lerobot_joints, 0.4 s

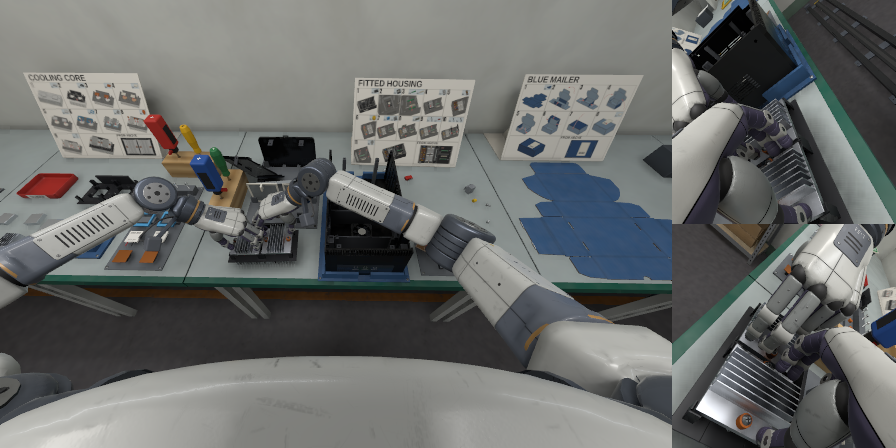R joints 55 6 -68 81 73 -61 -31, 483 165 82, 0 11 -99, -3 99 11, 56, tips 15 11 125, 24 82 125, 7 82 125, -10 40 66, -21 38 59. L joints 41 68 -56 106 110 -60 -68, 434 249 82, 1 -10 -99, -3 99 -10, 56, tips 15 -11 124, 24 -82 125, 6 -82 125, -10 -40 66, -21 -39 60. Torso joints 680. Base. Head 0 54. Camera 122 0 615, 58 0 -81, 0 -100 0
{"right_j1.pos": 55.2, "right_j2.pos": 5.7, "right_j3.pos": -68.1, "right_j4.pos": 80.7, "right_j5.pos": 73.1, "right_j6.pos": -60.8, "right_j7.pos": -30.7, "right_grip.pos": 58, "right_thumb_x.pos": 14.6, "right_thumb_y.pos": 11.5, "right_thumb_z.pos": 124.5, "right_index_x.pos": 23.6, "right_index_y.pos": 82.2, "right_index_z.pos": 125.5, "right_middle_x.pos": 6.6, "right_middle_y.pos": 82.1, "right_middle_z.pos": 125.3, "right_ring_x.pos": -9.8, "right_ring_y.pos": 40.1, "right_ring_z.pos": 65.9, "right_little_x.pos": -21.3, "right_little_y.pos": 38.5, "right_little_z.pos": 59.4, "left_j1.pos": 41.1, "left_j2.pos": 68.3, "left_j3.pos": -56.4, "left_j4.pos": 106.1, "left_j5.pos": 109.8, "left_j6.pos": -60.1, "left_j7.pos": -67.6, "left_grip.pos": 59, "left_thumb_x.pos": 14.7, "left_thumb_y.pos": -11.2, "left_thumb_z.pos": 124.2, "left_index_x.pos": 24.1, "left_index_y.pos": -82.3, "left_index_z.pos": 125.0, "left_middle_x.pos": 6.3, "left_middle_y.pos": -82.4, "left_middle_z.pos": 125.2, "left_ring_x.pos": -9.9, "left_ring_y.pos": -40.2, "left_ring_z.pos": 65.9, "left_little_x.pos": -21.2, "left_little_y.pos": -38.7, "left_little_z.pos": 59.6, "t1.pos": 679.6, "forward.pos": 0.0, "left.pos": 0.0, "turn_left.pos": 0.0, "pan.pos": 0.1, "tilt.pos": 54.4}

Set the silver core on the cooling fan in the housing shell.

{"right_j1.pos": 55.4, "right_j2.pos": 5.6, "right_j3.pos": -68.3, "right_j4.pos": 80.6, "right_j5.pos": 72.9, "right_j6.pos": -61.1, "right_j7.pos": -30.5, "right_grip.pos": 24, "right_thumb_x.pos": 14.6, "right_thumb_y.pos": 23.6, "right_thumb_z.pos": 124.5, "right_index_x.pos": 23.6, "right_index_y.pos": 69.6, "right_index_z.pos": 125.5, "right_middle_x.pos": 6.6, "right_middle_y.pos": 69.5, "right_middle_z.pos": 125.4, "right_ring_x.pos": -9.9, "right_ring_y.pos": 40.2, "right_ring_z.pos": 65.7, "right_little_x.pos": -21.1, "right_little_y.pos": 38.5, "right_little_z.pos": 59.3, "left_j1.pos": 40.9, "left_j2.pos": 68.3, "left_j3.pos": -56.4, "left_j4.pos": 106.0, "left_j5.pos": 110.1, "left_j6.pos": -60.1, "left_j7.pos": -67.9, "left_grip.pos": 34, "left_thumb_x.pos": 14.7, "left_thumb_y.pos": -21.7, "left_thumb_z.pos": 124.3, "left_index_x.pos": 23.6, "left_index_y.pos": -72.1, "left_index_z.pos": 125.1, "left_middle_x.pos": 6.3, "left_middle_y.pos": -72.3, "left_middle_z.pos": 125.3, "left_ring_x.pos": -9.9, "left_ring_y.pos": -40.2, "left_ring_z.pos": 65.9, "left_little_x.pos": -20.9, "left_little_y.pos": -38.7, "left_little_z.pos": 59.6, "t1.pos": 679.4, "forward.pos": 0.0, "left.pos": -0.2, "turn_left.pos": 0.0, "pan.pos": 0.0, "tilt.pos": 54.3}
